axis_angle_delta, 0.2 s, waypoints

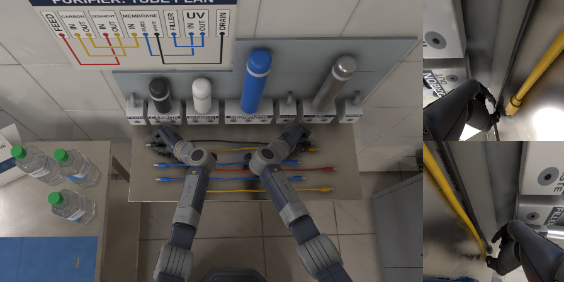R 652 -204 16, -5 -75 -66, 99 -13 7, 17, tips 11 25 124, 15 71 125, 6 43 73, -9 40 65, -21 40 58. L 652 296 11, -6 75 -65, -99 -14 -7, 5, tips 14 -32 123, 16 -59 124, 7 -45 63, -10 -43 56, -22 -42 51. Base. Camera 253 106 1212, 32 0 -95, 0 -100 0

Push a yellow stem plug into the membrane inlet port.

right position: -0.5 -0.1 -0.2; rotation: 0.59 0.52 -0.62 0.3; gripper: 2.6; thumb: 0.6 -0.8 0.1; index: 0.0 0.1 0.0; middle: 0.0 0.0 0.1; ring: -0.1 0.0 0.1; little: 0.0 0.0 0.1
left position: -0.1 0.0 -0.1; gripper: 0.4; thumb: 0.1 0.0 0.0; index: 0.0 0.0 0.0; middle: 0.0 0.0 0.0; ring: 0.0 0.0 0.0; little: 0.0 0.0 0.0
base: 0.0 0.0 0.0
